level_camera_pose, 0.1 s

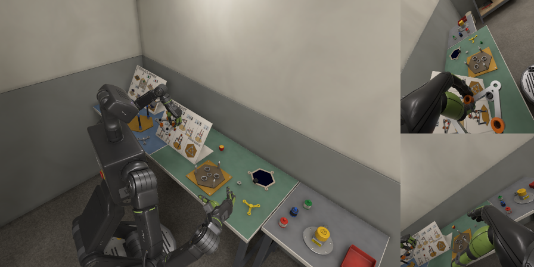R 90 764 575, -30 31 90, 95 0 31, 96, tips 15 -12 123, 21 106 124, 4 106 125, -13 107 122, -28 104 102. L -128 877 1172, -7 100 5, -89 -9 44, 12, tips 16 -32 124, 23 -58 126, 7 -60 125, -10 -43 56, -22 -42 51. Base. Camera 1141, 3 63 78, 100 -4 0
R523691394470531590595500531096t500500500i500500500m500500500r500500500l500500500 L468719543493600505411491544012t500500500i500500500m500500500r500500500l500500500 B500500500

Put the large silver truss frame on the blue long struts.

R522691394470531590595500531096 L468719543492600505411491544000t504477492i498512495m499511495l500500501 B472553530
